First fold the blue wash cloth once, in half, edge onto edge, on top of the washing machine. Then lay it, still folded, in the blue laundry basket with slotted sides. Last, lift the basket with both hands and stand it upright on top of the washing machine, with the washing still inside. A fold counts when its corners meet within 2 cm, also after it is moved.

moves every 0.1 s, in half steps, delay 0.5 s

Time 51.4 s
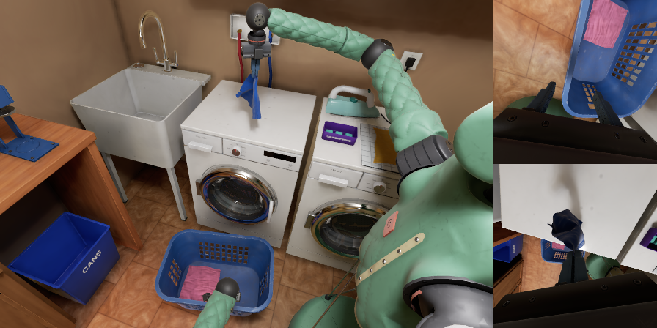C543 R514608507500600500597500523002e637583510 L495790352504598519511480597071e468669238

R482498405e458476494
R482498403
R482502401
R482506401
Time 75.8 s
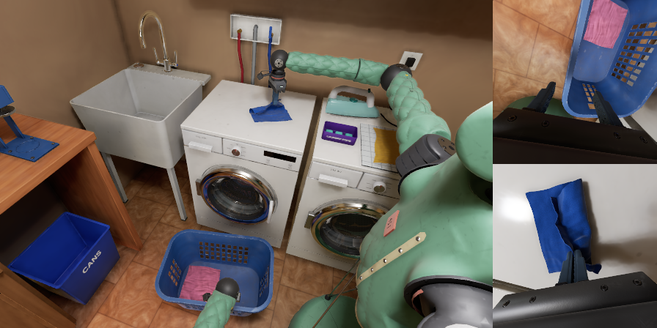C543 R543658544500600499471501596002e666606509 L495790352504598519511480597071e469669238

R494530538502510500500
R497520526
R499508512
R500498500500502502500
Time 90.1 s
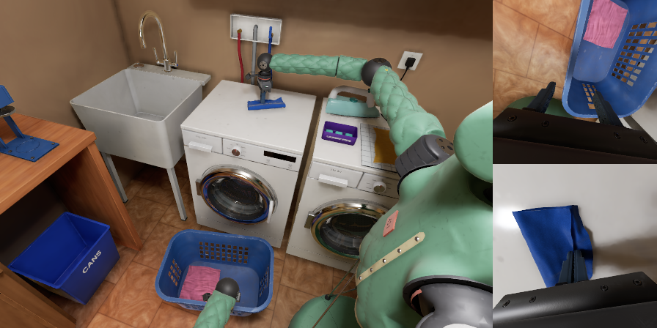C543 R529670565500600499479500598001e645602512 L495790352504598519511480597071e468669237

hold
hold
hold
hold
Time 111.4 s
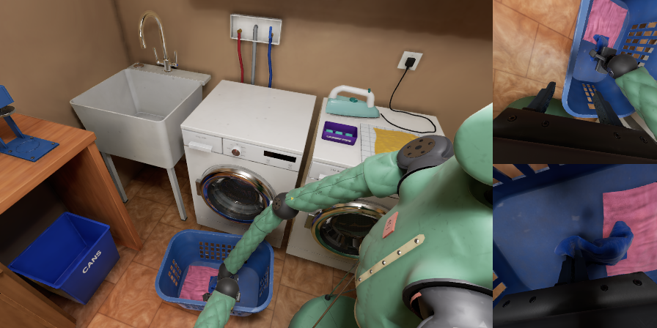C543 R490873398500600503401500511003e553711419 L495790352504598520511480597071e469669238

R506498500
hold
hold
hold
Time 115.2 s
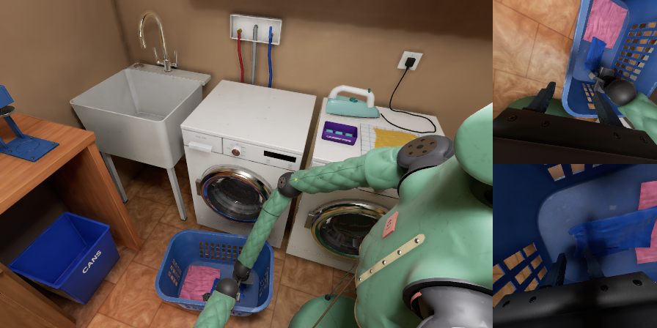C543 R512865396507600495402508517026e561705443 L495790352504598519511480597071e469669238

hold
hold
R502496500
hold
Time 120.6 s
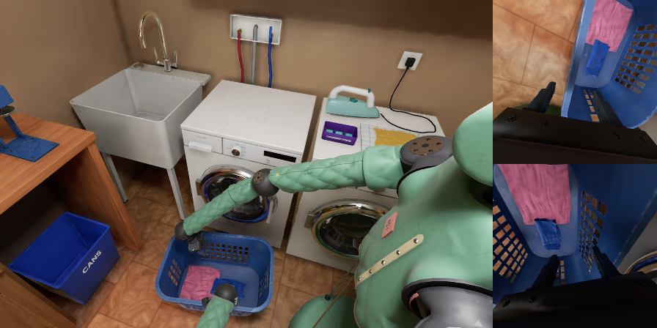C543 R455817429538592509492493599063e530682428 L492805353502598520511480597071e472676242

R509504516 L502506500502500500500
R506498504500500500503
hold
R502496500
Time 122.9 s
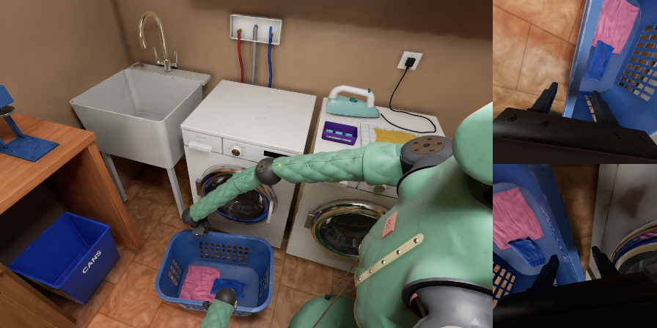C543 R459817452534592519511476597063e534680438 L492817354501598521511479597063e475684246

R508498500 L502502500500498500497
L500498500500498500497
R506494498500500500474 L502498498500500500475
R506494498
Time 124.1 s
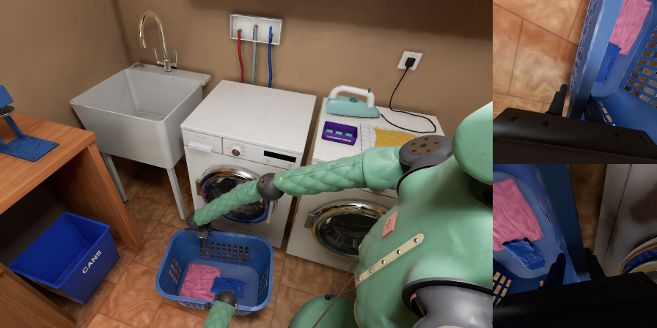C543 R463828453534593516511479597036e536690428 L492829357502598521511479597030e479690253

hold
hold
hold
hold
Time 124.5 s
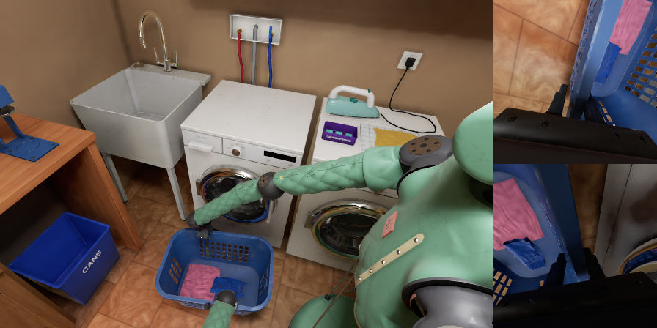C543 R463828452534593515511480597035e537690429 L492828357502598521511479597023e478690253

hold
hold
R508490508514498499490e488516451 L502494496
R508478508e490502450 L502480496e502488498
R506460508e492488450 L502462496e502470498
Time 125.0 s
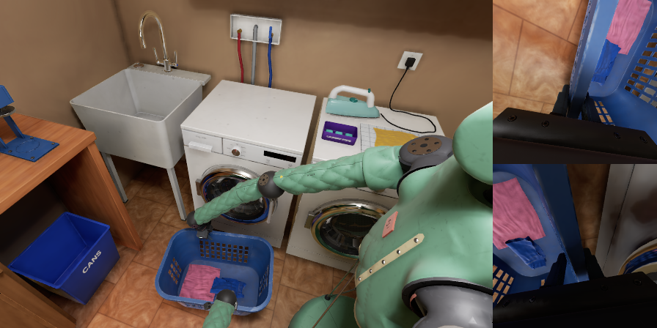C543 R463827452533593513511482598033e537689430 L492828357502598520511480597022e478689253

R506446510e496472466 L498444496e500458498
R506442510516500503500e497464480 L500438498e500454496
R506446510e495466482 L500438498e498456494
R504454508e495474472 L500446498e500462494
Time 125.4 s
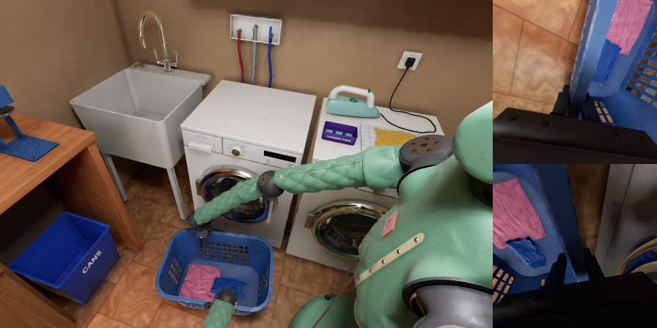C543 R463827452534593513511482598033e537689430 L492828357502598520511480597022e478689254

R502464510e494486448 L498456498e504466498
R504482510e493508428 L500476498e508480502
Re495518438
hold
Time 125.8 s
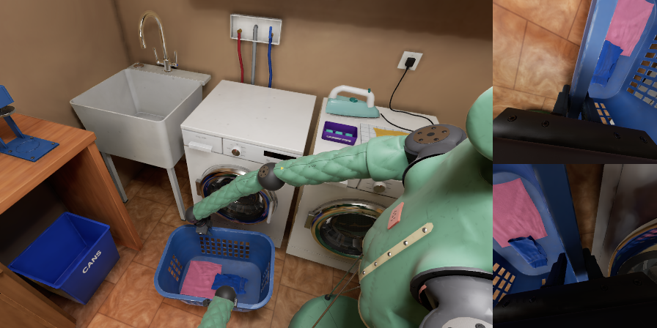C543 R463814452535593513511482598032e536676432 L492817357503598519511480597021e478678253

L500488498
hold
hold
R500484510 L496478498
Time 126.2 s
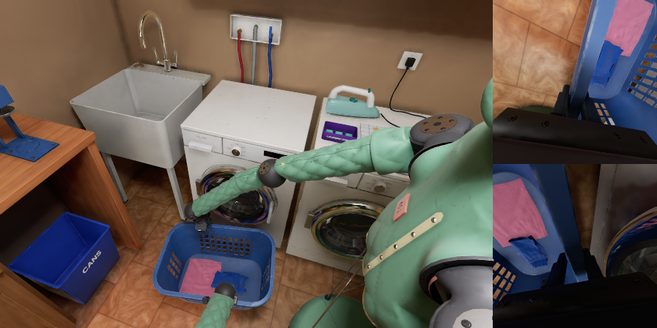C543 R463810452535593513511483598032e536672429 L492812357503598519511480597021e478672254

R493470512518500505490 L490462500
R485452515 L482442501
R475438517 L476426503
R465414520 L464402506
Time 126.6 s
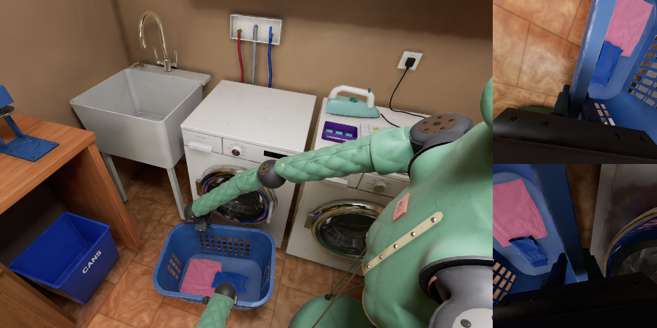C543 R463810452536593512510483598031e536672429 L492812357503598519511481597021e478672254

R461394522e475436531 L460384510
R459382524e473426531 L456370510
R459380524e475428525 L458368510
R461380522e477432519 L456368510
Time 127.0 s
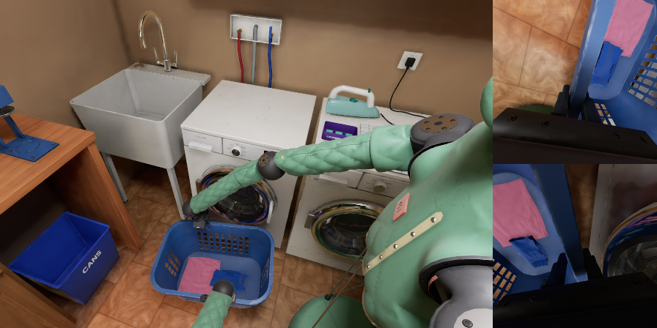C543 R460801452536593512510483598031e535665437 L488803357503598519511481598021e475667251

R461376524e477432515 L458364510
R461374522e475432511 L458362508
R465376522e480434509 L462364510506500506500
R467374525518502505500e482436507 L463364510
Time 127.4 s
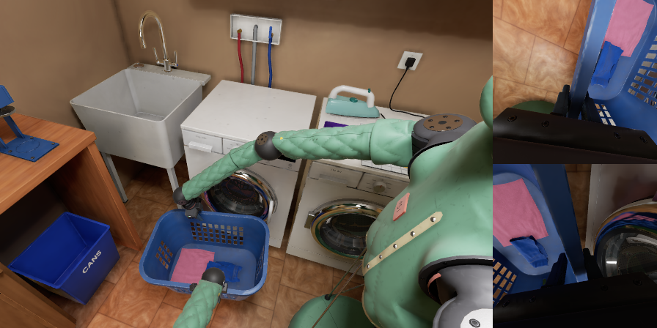C543 R452780454536593512510483598031e533651447 L481782359503598519511481598021e469656248

R469372529e484434503 L465360514
R471372529e486436501 L467362515
R475374529520502505500e484438499 L469362515506500504500
R479376531e484440497 L473364517
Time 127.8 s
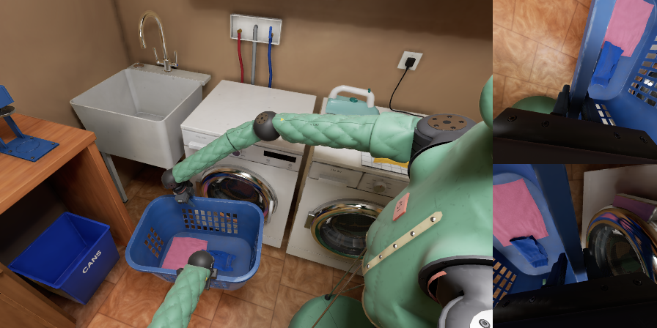C543 R443754457536593512510483598031e531634456 L472756361504598519512481598021e462640243

R478372535e488438497 L473360521
R482372535518502505500e488438495 L477360521506500506500
R484372537e490440494 L479362523
R488374540520502505500e492442494 L483364525
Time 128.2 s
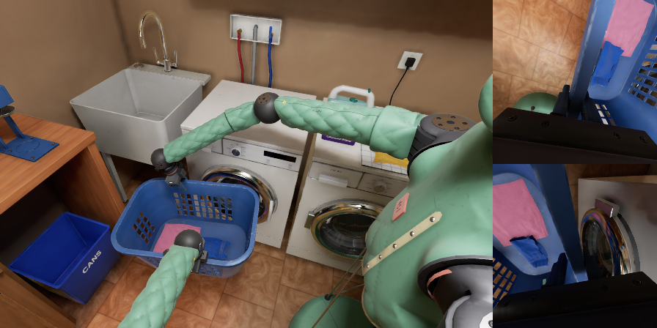C543 R437727460536593512511483598031e531618462 L464729365504598519512481597021e458624240

R490372540e490446494 L483360525506500504500
R494372542518502505500 L487360527
R498374544e494446494 L491364530506500506500
R502374546518502505500e498442492 L495364532
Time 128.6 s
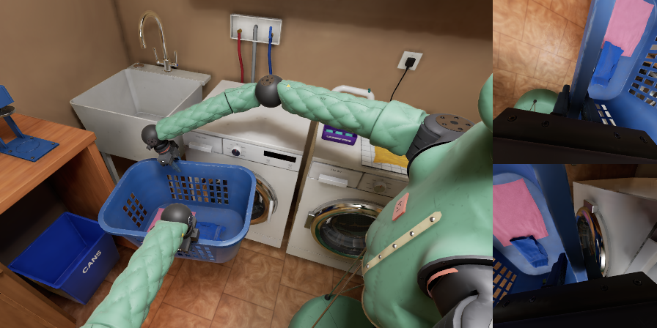C543 R432700465536593511512484598031e532603466 L459702369504598518513481597021e455609239

R504376548518504505500e494448490 L498364534506500504500e499442524
R510378552e500450492 L502364538506500504500
R515376557e502446494 L506364542
R521380563520504505500 L512368547506500504500
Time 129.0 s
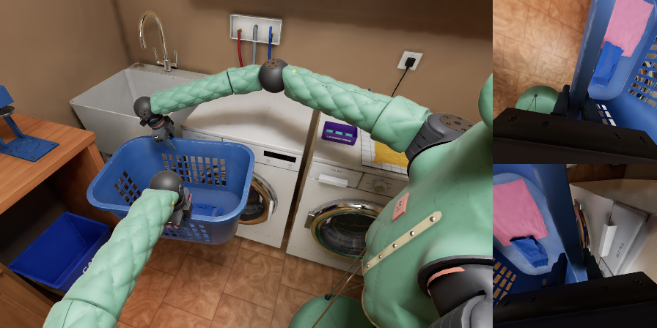C543 R430673472536593511513483598031e534590470 L456675376504598518515481597021e454596241

R527386565 L520374551506500504500
R537390574 L525378559506500504500
R544396580520504505500e518458505 L533384564506500504500e503448568
R550408582e522462509 L541396568506500506500
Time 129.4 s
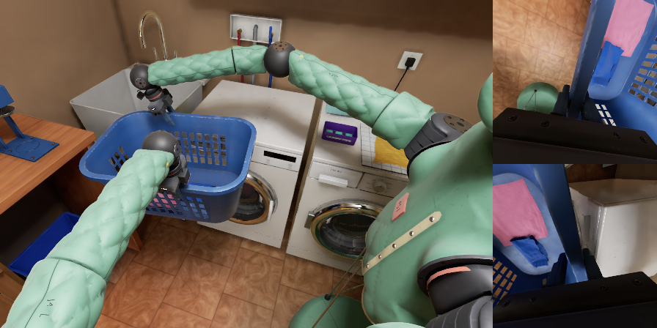C543 R431646481536593510515484598031e538576472 L455649384505598518516481597021e454583247

R558414589520504503500e528466511 L549402574506500504500
R568430595e533474518 L556416581506500504500
R572442597e537482522 L562430583506500504500
R580454602520504503500e545488526 L570440587506500504500
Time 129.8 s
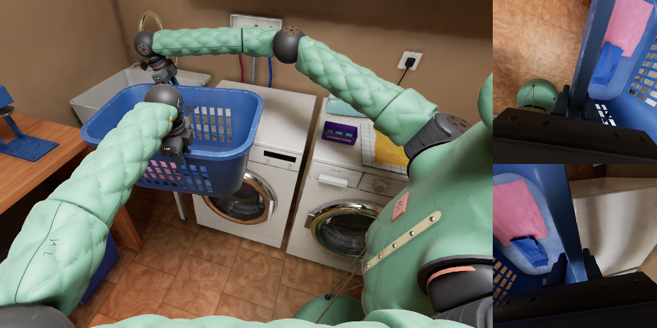C543 R437622494536593510516484597031e545566476 L460625397505598519518481597021e454571258

R584468600e545496528 L572454585
R584478602e545500528 L574464587506500504500
R583488604518502503500e541504526 L576474589
R581496606e537510524 L576482593506500504500
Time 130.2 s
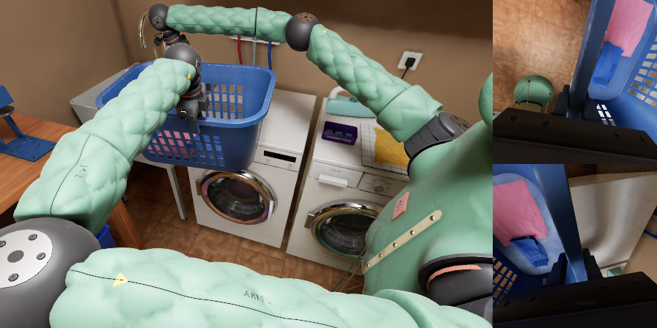C543 R450606512536593509518484597031e555557482 L471609415505598519519481596021e456560276

R581502608e533514521 L574488593
R579506608520502501500e525516517 L572492595
R575508609e517520513 L570494595
R571508607e510522510 L568494593
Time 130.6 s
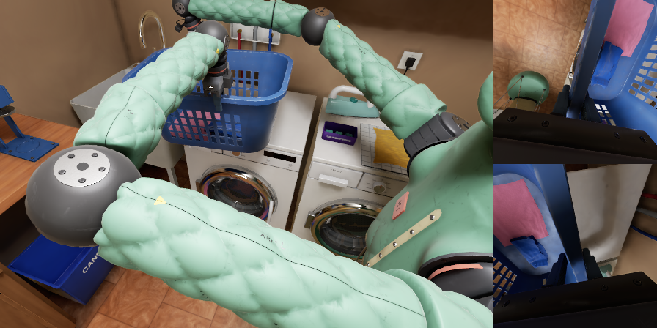C543 R468600533536593508520484597031e569554490 L487603435505598518521481596021e462554297

R568508601e504522508 L562494589506500504500
R556506587520502501500 L551494572
R541506564 L536494552
R524514539 L521502527
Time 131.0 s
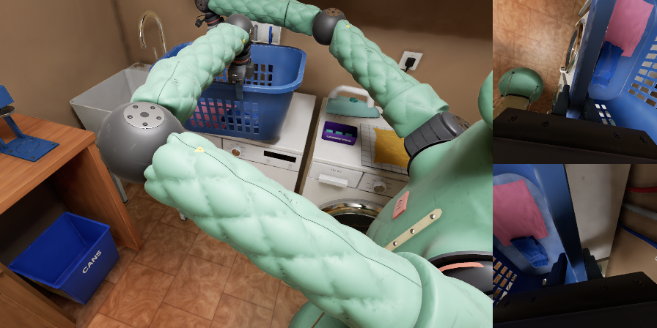C543 R484601555536593508521484596031e580556496 L503604457505598518522481596021e470553320

R511526519 L510514506
R506534508 L502520496
R504536506 L502522494
R504532508 L502518496
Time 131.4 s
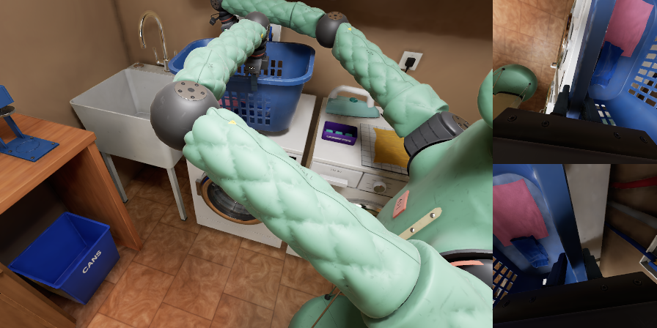C543 R498604576536593507522484596030e584559499 L515606478505598518522481596021e483555342

R504526508 L502512496
R508518508 L504502496
hold
hold
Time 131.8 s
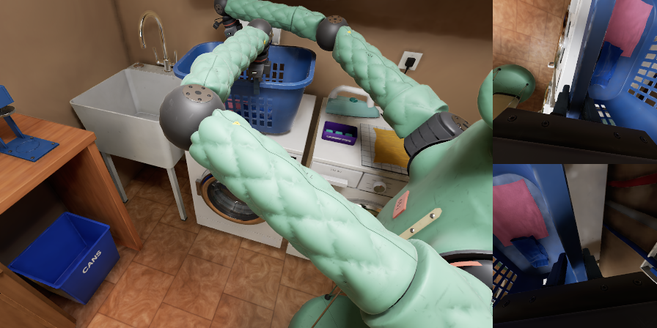C543 R499609577536593507522484596030e586562500 L516612479505598519523480595021e483558344

L500494494
L502494494
hold
R508504508520498491514 L504492496504500492524
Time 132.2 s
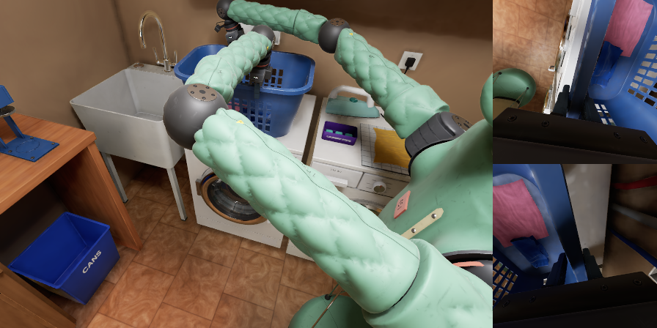C543 R499613577532594506523486596031e588564502 L517616479501598518523482596021e484558346

hold
L504494494506498494500
Re470502491
R500494496512498495517 L502496496502500496517
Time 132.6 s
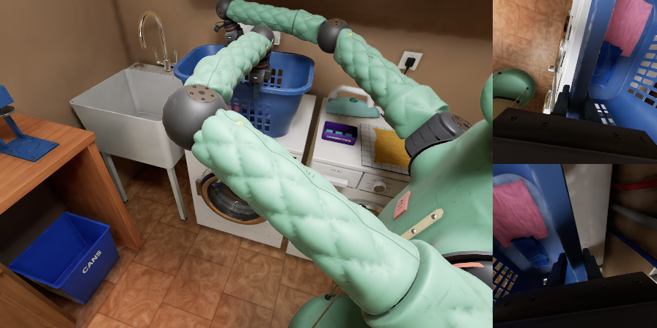C543 R499613577532594507523485596031e587564502 L516616479501598518523482596021e484559345

R502492496
hold
R504496498 L504496498
hold
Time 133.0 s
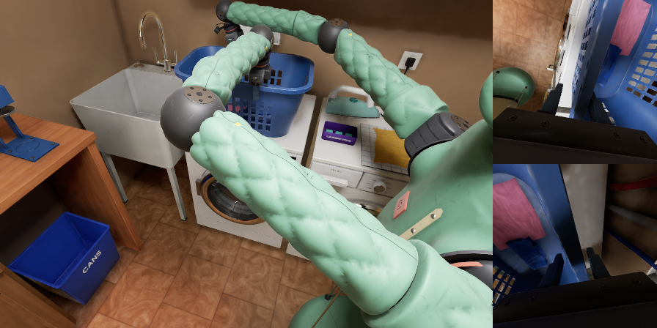C543 R499615578534593511523480595045e588565502 L516615479502598520522480595045e483559345

hold
R500492494 L500494496
R498482494 L500484494
R492470492 L500470490
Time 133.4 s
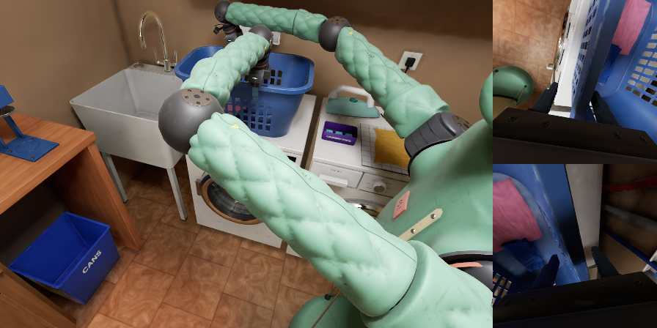C543 R499614579536592515522476595062e588563502 L517615479504598520522479595062e483559344

R487454487 L501454486
R483444483 L499442484
R481450473502500500500 L499448484
R480462459504500502500e467490482 L499460484
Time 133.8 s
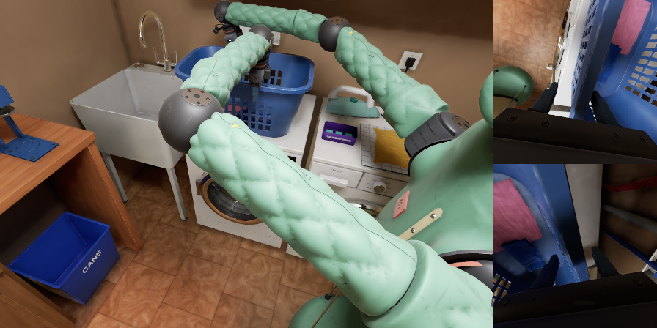C543 R499614579536592515522476595062e588563501 L516615479504598520522479595062e483559344

R479478441506498502500 L497472484
R477486423508498502500 L497478480
R474488413508500502500 L495482474
R470484409508498504500e486494495 L493480468
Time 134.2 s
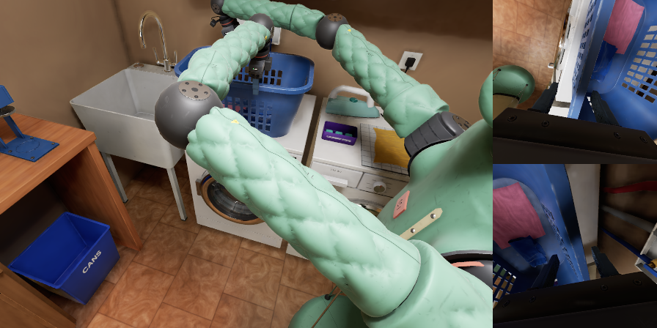C543 R495605576536592515522476595062e585560499 L516605477504598521522479595062e483555342

R464470412508498506500e480488489 L490478448
R462454416508498508500e475486487 L489478425
R459444422506498510500e471484483 L488478409
R459440426505498512500e469480481 L488478403
